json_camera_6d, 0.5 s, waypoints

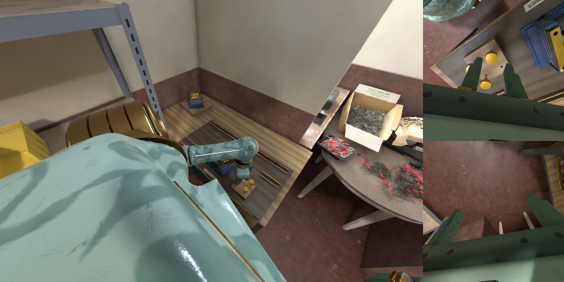R 395 357 298, 1 67 74, -51 -63 58, 110. L 119 164 666, 0 67 74, 0 -74 67, 37. Base. Head 60 48. Camera 1547, 0 -67 -74
{"right": {"position": [0.395, 0.357, 0.298], "rotation": [-0.861, 0.378, -0.339, -0.508, -0.635, 0.583], "gripper": 0.110}, "left": {"position": [0.119, 0.164, 0.666], "rotation": [-1.000, 0.004, -0.002, -0.004, -0.744, 0.668], "gripper": 0.037}, "base": [0.000, 0.000, 0.000], "head": [1.039, 0.835]}

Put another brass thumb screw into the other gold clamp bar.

{"right": {"position": [0.395, 0.356, 0.298], "rotation": [-0.862, 0.378, -0.339, -0.508, -0.635, 0.583], "gripper": 0.110}, "left": {"position": [0.120, 0.174, 0.670], "rotation": [-0.998, 0.049, -0.045, -0.066, -0.742, 0.667], "gripper": 0.037}, "base": [0.000, 0.000, 0.000], "head": [1.038, 0.835]}
